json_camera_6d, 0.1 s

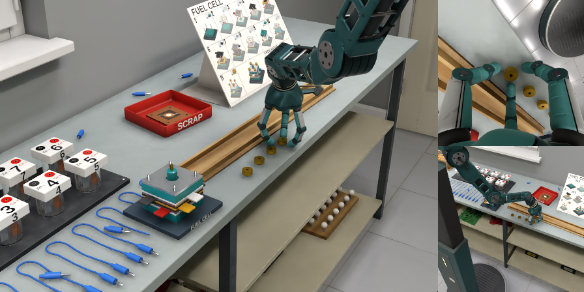R 159 -20 1564, 0 88 47, -22 46 -86, 41, tips 0 -29 153, 25 14 153, -25 14 152. Base. Camera 744, 0 -88 -48
{"arm": {"position": [0.159, -0.020, 1.564], "rotation": [0.976, 0.103, -0.194, -0.220, 0.460, -0.860], "gripper": 0.041, "thumb": [0.000, -0.029, 0.153], "index": [0.025, 0.014, 0.153], "middle": [-0.025, 0.014, 0.152]}, "base": [0.000, 0.000, 0.000]}

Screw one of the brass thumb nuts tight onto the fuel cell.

{"arm": {"position": [0.159, -0.020, 1.564], "rotation": [0.976, 0.101, -0.190, -0.216, 0.460, -0.861], "gripper": 0.034, "thumb": [0.000, -0.023, 0.153], "index": [0.021, 0.012, 0.153], "middle": [-0.020, 0.012, 0.152]}, "base": [0.000, 0.000, 0.000]}
